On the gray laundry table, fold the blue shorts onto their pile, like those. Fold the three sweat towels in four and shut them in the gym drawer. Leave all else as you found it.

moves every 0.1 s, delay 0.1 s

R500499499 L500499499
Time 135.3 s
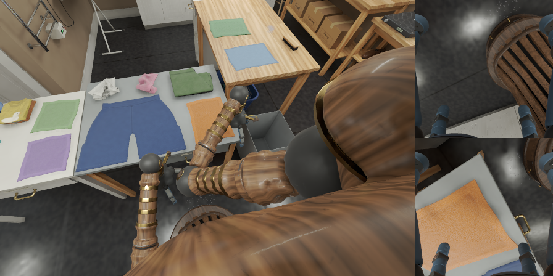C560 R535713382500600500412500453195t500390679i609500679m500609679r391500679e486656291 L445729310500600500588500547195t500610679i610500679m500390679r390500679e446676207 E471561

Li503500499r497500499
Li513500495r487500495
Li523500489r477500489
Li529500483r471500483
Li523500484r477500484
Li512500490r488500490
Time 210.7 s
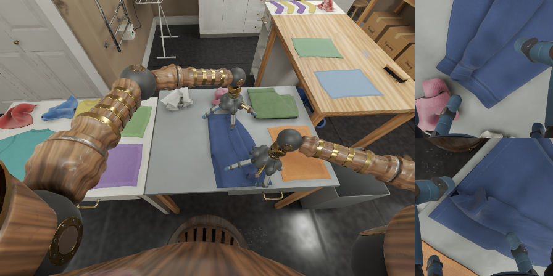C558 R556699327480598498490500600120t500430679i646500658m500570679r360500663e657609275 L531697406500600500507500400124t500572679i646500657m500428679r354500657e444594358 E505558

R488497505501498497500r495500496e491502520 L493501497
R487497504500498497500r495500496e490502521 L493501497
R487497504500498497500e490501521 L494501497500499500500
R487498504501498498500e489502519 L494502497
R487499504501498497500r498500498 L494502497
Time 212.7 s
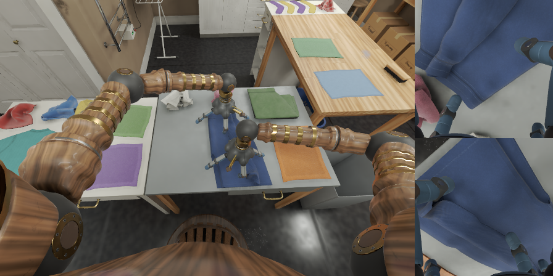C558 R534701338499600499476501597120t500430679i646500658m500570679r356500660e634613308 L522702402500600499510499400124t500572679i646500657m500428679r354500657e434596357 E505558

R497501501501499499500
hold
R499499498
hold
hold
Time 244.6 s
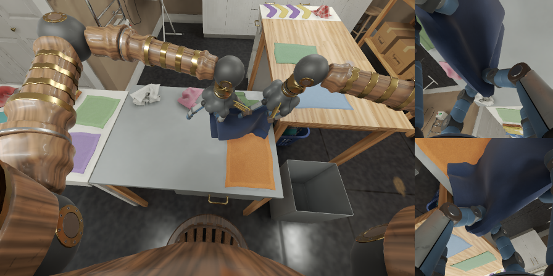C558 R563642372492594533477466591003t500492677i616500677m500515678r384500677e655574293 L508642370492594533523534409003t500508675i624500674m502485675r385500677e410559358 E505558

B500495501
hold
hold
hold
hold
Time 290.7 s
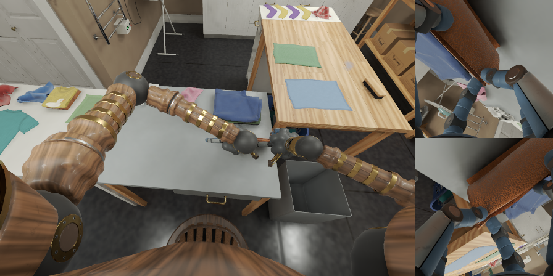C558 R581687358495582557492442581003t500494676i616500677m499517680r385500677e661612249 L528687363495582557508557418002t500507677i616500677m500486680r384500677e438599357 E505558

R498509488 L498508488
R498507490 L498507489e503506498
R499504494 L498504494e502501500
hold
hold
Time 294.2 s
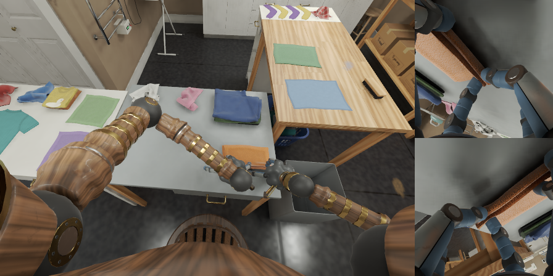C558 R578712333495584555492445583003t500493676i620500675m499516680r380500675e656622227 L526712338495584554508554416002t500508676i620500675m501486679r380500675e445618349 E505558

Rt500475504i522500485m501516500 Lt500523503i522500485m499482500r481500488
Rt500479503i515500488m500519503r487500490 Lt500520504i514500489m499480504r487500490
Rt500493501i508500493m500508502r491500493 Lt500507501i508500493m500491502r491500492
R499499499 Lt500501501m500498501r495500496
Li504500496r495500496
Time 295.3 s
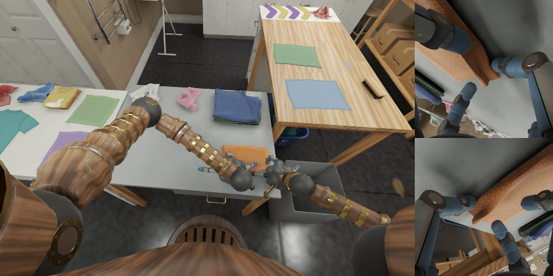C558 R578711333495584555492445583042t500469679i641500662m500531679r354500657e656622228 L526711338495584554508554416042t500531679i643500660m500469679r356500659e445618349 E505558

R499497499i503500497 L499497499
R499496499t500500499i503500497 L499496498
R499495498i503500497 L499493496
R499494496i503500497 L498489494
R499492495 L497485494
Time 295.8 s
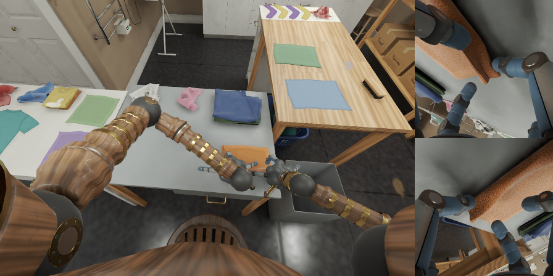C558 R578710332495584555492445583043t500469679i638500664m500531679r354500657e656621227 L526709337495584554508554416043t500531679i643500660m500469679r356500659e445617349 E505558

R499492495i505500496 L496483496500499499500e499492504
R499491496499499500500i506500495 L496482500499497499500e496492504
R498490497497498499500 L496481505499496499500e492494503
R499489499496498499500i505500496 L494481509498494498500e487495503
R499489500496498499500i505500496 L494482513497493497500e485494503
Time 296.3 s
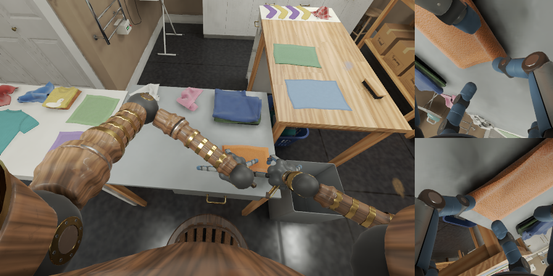C558 R578705331494585553491447584042t500469679i640500663m500531679r354500657e658618228 L524700337494585553512553416042t500531679i643500660m500469679r356500659e442615351 E505558

R498488501496498499500i505500496 L493484516496492497500e483495502
R499488502496497498500i503500497 L493485518496491497500e483495501
R499488504496497498500 L492488521497491497500e482496501
R498488505495497499500 L491490523497491497500e482496500
R498488506495497499500 L491493525496491497500e481497499
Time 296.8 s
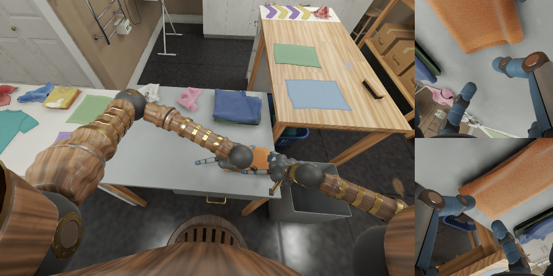C558 R578699331494589546486454587042t500469679i645500658m500531679r354500657e662611238 L521692346492589546528546416042t500531679i643500660m500469679r356500659e432612352 E505558

R498487507495498498500 L491495527496491497500e482498499
R498488508495498498500 L491497527496491497500e483500498
R497488509495497499500 L490497528496490497500e484500498
R497489510495496499500 L491497528496490496500e485500497
R497490511495497498500 L491497528496490496500e487500497
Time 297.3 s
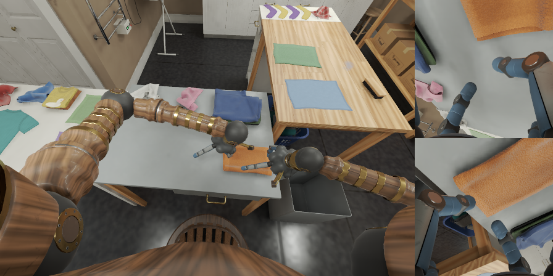C558 R578693335494593537480463591042t500469679i646500658m500531679r354500657e665603252 L517690360489592536545537419042t500531679i643500660m500469679r356500659e422611351 E505558

R496491511495497498500 L491497529496490496500e489499498
R496492512495497498500 L491498529496490496500
R496492513495497499500 L491498529496490496500
R496493512495497499500 L492498528496490496500
R496494512495497498500 L492498528496490497500e497499500
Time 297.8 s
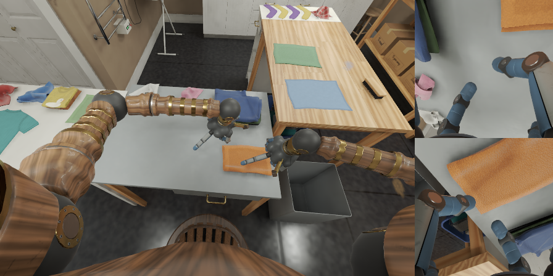C558 R576689342495596527474473593042t500469679i646500658m500531679r354500657e664596267 L512689376490596526563527427042t500531679i643500660m500469679r356500659e416611349 E505558

R496495512495497498500e493488530 L491498528497491497500e498497501
R495495512495497498500 L491498528497491496500e499499500
R495495513495497499500 L492498527496490496500e501500500
R495496512496497499500 L492498527496491497500e504500501
R495496511496497499500 L493498526497491497500e505500501
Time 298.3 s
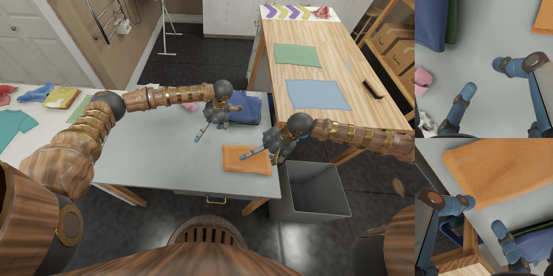C558 R574687348496598517468483593042t500469679i646500658m500531679r354500657e661590281 L509689392492598516577517438042t500531679i643500660m500469679r356500659e415611349 E505558

R495497511496497498500 L493499524497491497500e505499502
R495497511496498498500 L493499523497492497500e506499502
R495497510496498499500 L494499523497493497500e507499502
R496497510496498499500 L494498522498493497500e507498502
R496498509496498499500 L494498520498493497500e508498503
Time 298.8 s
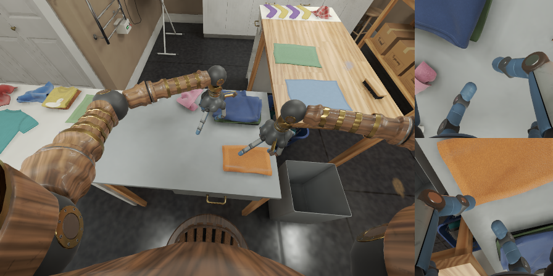C558 R572685355498600509463491592042t500469679i646500658m500531679r354500657e657587291 L506689405495600507586508450042t500531679i643500660m500469679r356500659e418610349 E505558

R496498508497498499500 L494498519498493497500
R496499508497498499500 L495499518498493498500
R496498507497498499500 L495499516498494498500
R496498507497498499500 L496499515498495498500
R497499506498498499500 L496499513499495498500
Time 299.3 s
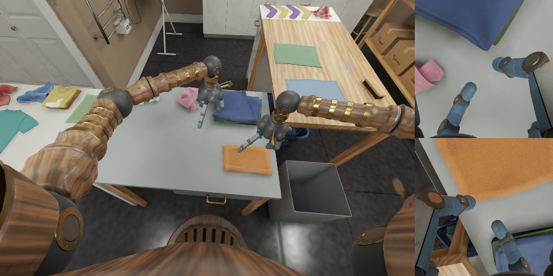C558 R571685359499600502459498591042t500469679i646500658m500531679r354500657e652585299 L503688416499600502592502462042t500531679i643500660m500469679r356500659e422609351 E505558

R497499503 L497499507
hold
L499499498500500500500
L499499498
hold
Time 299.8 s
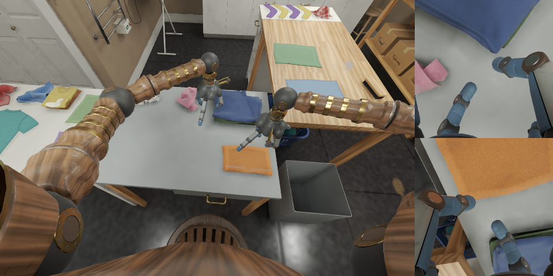C558 R570684361500600500457500590042t500469679i646500658m500531679r354500657e651585301 L502688420500600500594500466042t500531679i643500660m500469679r356500659e423609351 E505558

B500501500
B502508500
B506522499
B511537498
B514547498
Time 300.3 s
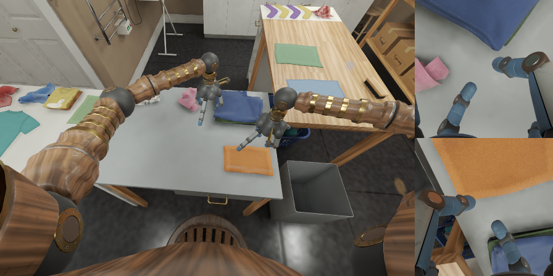C558 R568685362499600500457500590042t500469679i646500658m500531679r354500657e645585304 L501688420499600500594501466042t500531679i643500660m500469679r356500659e418609353 E505558

B515553499
B514552499
B512546499
B509535499
B506520499
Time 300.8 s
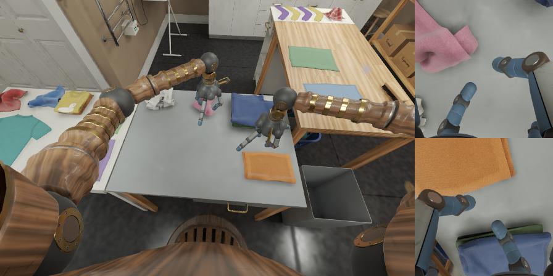C558 R571684361501600500457500590042t500469679i646500658m500531679r354500657e653585301 L503689419501600500594499466042t500531679i643500660m500469679r356500659e425609350 E505558

hold
hold
hold
hold
hold
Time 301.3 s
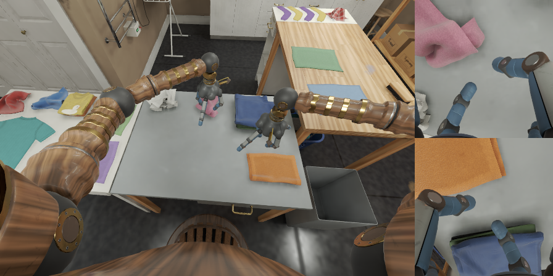C558 R570685361500600500457500591042t500469679i646500658m500531679r354500657e650585301 L502688420500600500594500466042t500531679i643500660m500469679r356500659e422609351 E505558

hold
hold
hold
hold
hold
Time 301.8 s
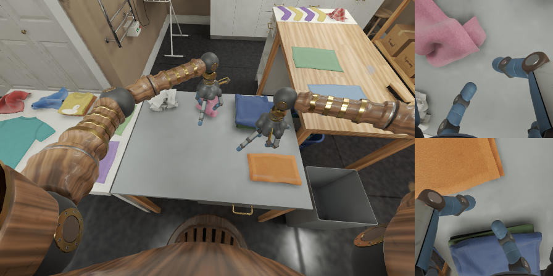C558 R570685361500600500457500590042t500469679i646500658m500531679r354500657e651585301 L503688420500600500594500466042t500531679i643500660m500469679r356500659e424609351 E505558

L498501506
L496504513
L496507518
L496509520
L497512521
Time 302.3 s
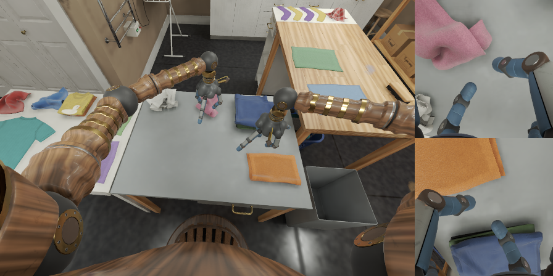C558 R570685361500600500457500590042t500469679i646500658m500531679r354500657e651585301 L502691426500600499594500466042t500531679i643500660m500469679r356500659e430608352 E505558

L496515521
L496519518
L497522513
L498524507
L498523504
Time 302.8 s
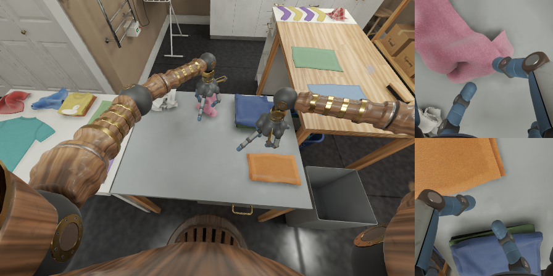C558 R570685361500600500457500590042t500469679i646500658m500531679r354500657e651585301 L501700436500600499594499466042t500531679i643500660m500469679r356500659e440608353 E505558

L498520501
L499516499
L498509498
hold
Lt500499499
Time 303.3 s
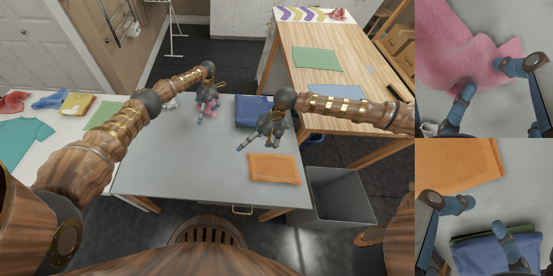C558 R570685361500600500457500590042t500469679i646500658m500531679r354500657e650585301 L500710437500600500594500466042t500531679i643500660m500469679r356500659e446611351 E505558

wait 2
Lm501500500
hold
Le508495502
Lt500501500
L498498498
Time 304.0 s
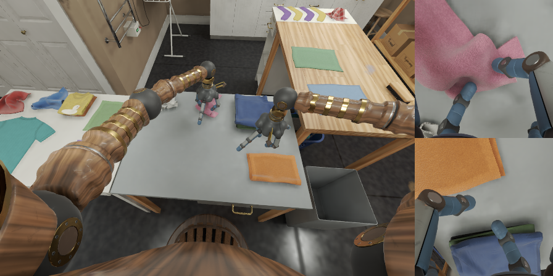C558 R570685361500600500457500590042t500469679i646500658m500531679r354500657e650585301 L500710437500600500594500466041t500530678i643500660m500469679r356500659e446611351 E505558

hold
Lt500500501
L499500498
hold
L499500498
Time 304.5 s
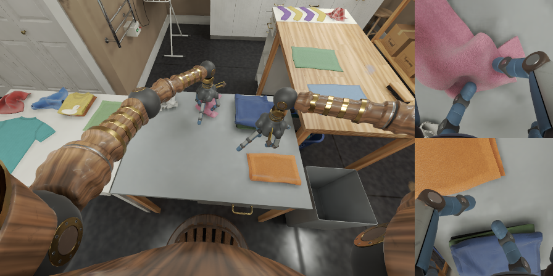C558 R570685361500600500457500590042t500469679i646500658m500531679r354500657e651585301 L500710437500600500594500466042t500531679i643500660m500469679r356500659e446610352 E505558

L499500498
L499501498m500499500
hold
hold
Lm499499501
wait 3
Lt500500499
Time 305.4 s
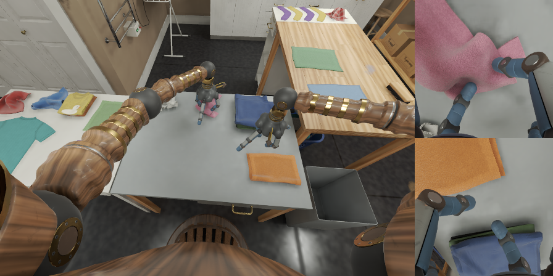C558 R570685361500600500457500590042t500469679i646500658m500531679r354500657e651585301 L500711437500600500594500466041t500530679i643500660m500469679r356500659e446610351 E505558

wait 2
Lm500499500
L498499495
L497499490t500501501
L497499486m501499501
L497499484
L497499482
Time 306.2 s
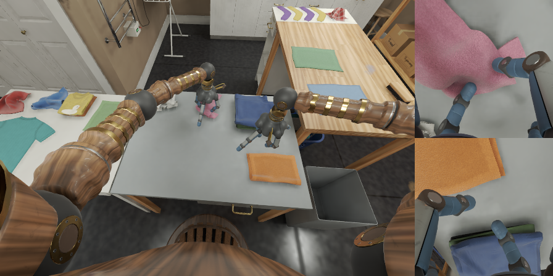C558 R570685361500600500457500590042t500469679i646500658m500531679r354500657e651585301 L500710433500600500594500466043t500531679i643500660m500468679r356500659e438613350 E505558

L497500480m500501500
L497500479
L497499478m499501499
L496499478e485504496
L496500476
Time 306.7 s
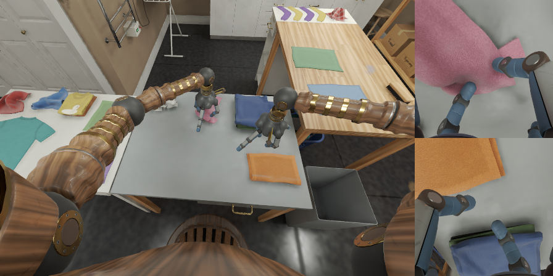C558 R570685361500600500457500590042t500469679i646500658m500531679r354500657e651585301 L499710422500600501594500466042t500531679i643500660m501469679r356500659e426618347 E505558

L496500475m499500500
L496500475
L496499475t500499500
L496500474e488506494
L497500474e488505494
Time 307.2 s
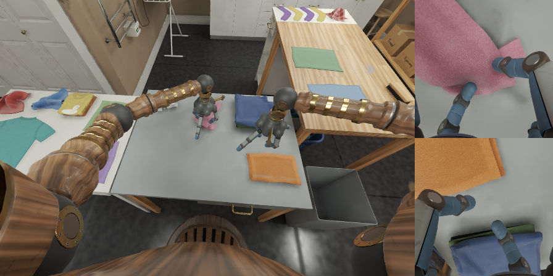C558 R570685361500600500457500590042t500469679i646500658m500531679r354500657e651585301 L497711409500600501594500466041t500531679i643500660m500469679r356500659e416623342 E505558

L496499475e489506493
L496499475e490507493
L496500475t500501500e491507493
L497500476e492507493
L497500477e492506493
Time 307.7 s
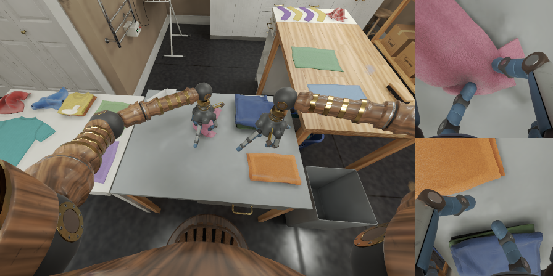C558 R570685361500600500457500590042t500469679i646500658m500531679r354500657e651585302 L495710396500600501594500466041t500531679i643500660m500469679r356500659e408626337 E505558

L497500478
L496500480
L497500481
L497500483
L498499484
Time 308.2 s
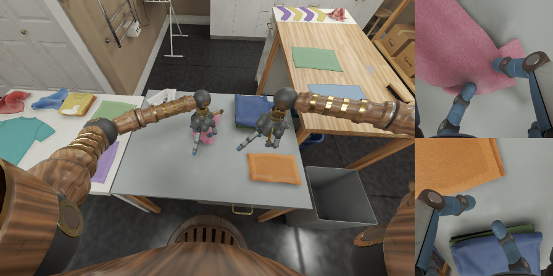C558 R570685361500600500457500590042t500469679i646500658m500531679r354500657e651585302 L494710385500600501594500466042t500531679i643500660m500469679r356500659e403630333 E505558

L498499485e497501498
L498500489
L499500495
hold
hold
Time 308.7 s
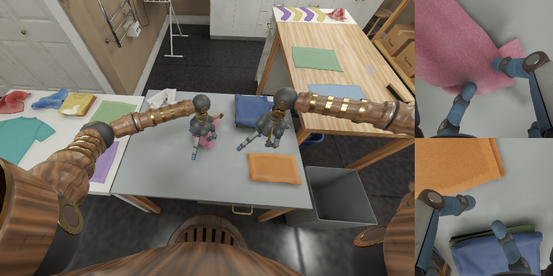C558 R570685361500600500457500590042t500469679i646500658m500531679r354500657e651585302 L494710380500600500594500466042t500531679i643500660m500469679r356500659e401630332 E505558

L499499499
R499499500t500497500m500503500 L499498499t500503500m500497500
R497498504500497500500 L499494499t500508500m500492500
R494498509500494500500t500498500 L498489499t500508500m500491500
R493498512500492500500 L497485499t500505500m500495500
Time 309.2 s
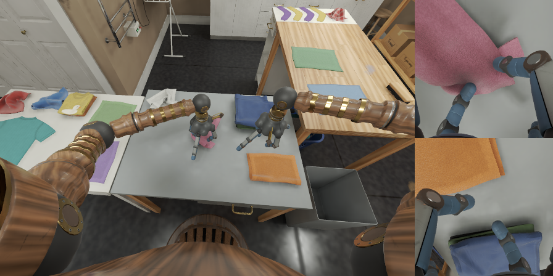C558 R570684363500600500455500589047t500466679i646500658m500533679r354500657e649585304 L494709380500600500594500466051t500536679i643500660m500465679r356500659e401630332 E505558

R492498513500492500500 L496483498t500501500m500499500
R492498515500491500500 L495482497t500498500e496492504
R491498516501490500500 L494481497500501500500m500501500e494490504
R490497516501490500500 L491482496500503500500t500499500
R489497517500489500500 L488483495499505500500
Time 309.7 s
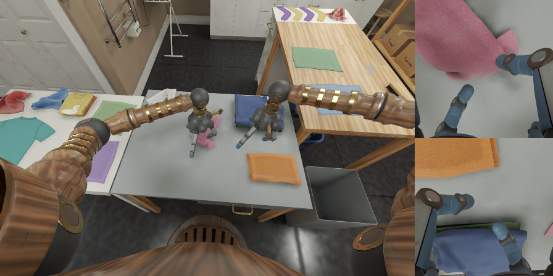C558 R566684370500600500441500581048t500466679i646500658m500534679r354500657e645584309 L492701379500600500594500465055t500537679i643500660m500462679r356500659e398627332 E505558

R488498518500488499500 L483484494499507500500
R487499518501488499500 L481485494500508500500
R485499518501488500500e482498518 L479487493500509500500e482489497
R484499518501487500500e481497519 L478487493500509501500
R483498518500487500500 L476488493500509501500
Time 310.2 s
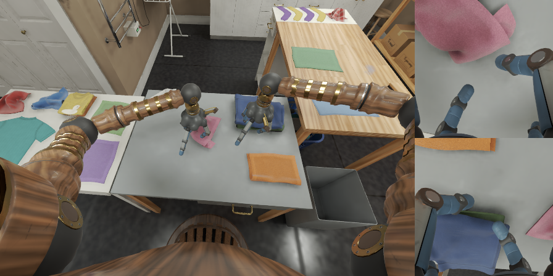C558 R559684381500600500425500566048t500466679i646500658m500534679r354500657e637583318 L483692376501600500588500453055t500537679i643500660m500462679r356500659e389623330 E505558

R482499518500487500500 L476489493499509500500
R481500517501486500500 L475490493499509500500
R480501516501486500500 L475491493499509500500e480489491
R480502516501486500500 L475491493500509500500e480487491
R480503515500486500500 L474492494500509500500e480488490
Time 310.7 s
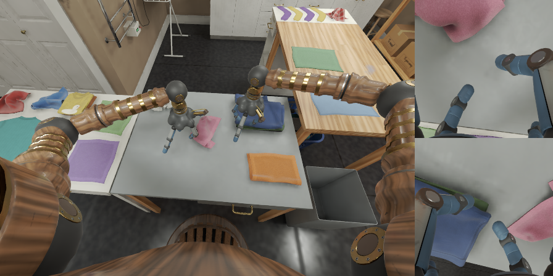C558 R550684391500600500410501544048t500466679i646500658m500534679r354500657e627583327 L470687373500600500579500438055t500537679i643500660m500462679r356500659e377617325 E505558

R480504514500487500500 L474493493499509500500
R480505514501487500500 L474493494499509501500
R480506513501487501500 L476493494500509501500
R480506511501487501500e477503512 L476493494500509500500
R480506510501487500500 L477494494500508500500
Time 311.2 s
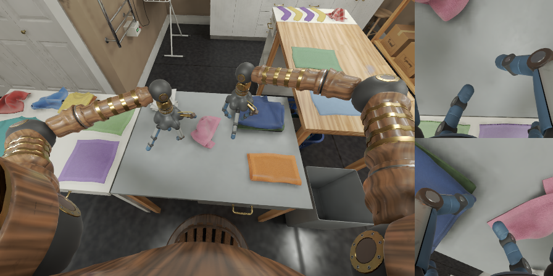C558 R539687400500600499402500519048t500466679i646500658m500534679r354500657e615585335 L456683370500600500566500425055t500537679i643500660m500462679r356500659e365612318 E505558

R481506510501488500500 L477495494500508500500e486488490
R482507508500488500500 L478495495499508500500
R483506508501489500500 L479495495499507501500
R484506507501490500500 L481497495500507501500
R486505506501490500500 L482497496500506500500
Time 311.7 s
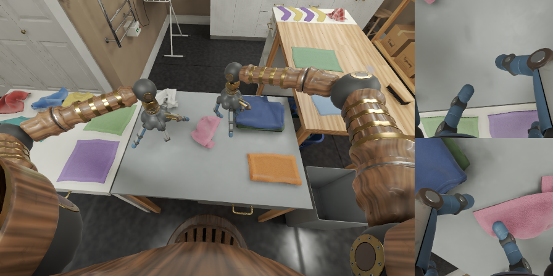C558 R528691405500600499400500495048t500466679i646500658m500534679r354500657e603587340 L443680368500600500554500416055t500537679i643500660m500462679r356500659e356606310 E505558

R486505505501491500500 L483497496500506500500
R487505505501492500500 L484498496500506500500
R487505504500492501500 L486498496500505500500
R489504503500493501500 L488498497500504500500e494491496
L493499498e498494500
